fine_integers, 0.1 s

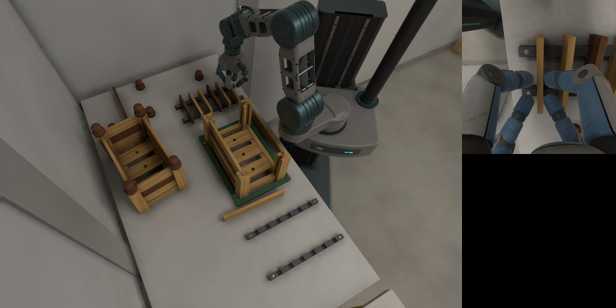R -62 -382 80, 0 0 -100, -15 -99 0, 28, tips 0 -24 158, 23 0 157, 0 23 157, -23 0 157. Base. Camera 809 -260 979, -51 -7 -86, -15 99 1
-6214,-38174,7981,-31277,2396,-13,2780,0,-2353,15750,2327,0,15730,0,2328,15743,-2339,0,15717,0,0,0

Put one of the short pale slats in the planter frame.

-6287,-38395,6572,-31285,2373,-1,2806,0,-2372,15758,2378,0,15708,0,2378,15720,-2289,0,15719,5,-1,1
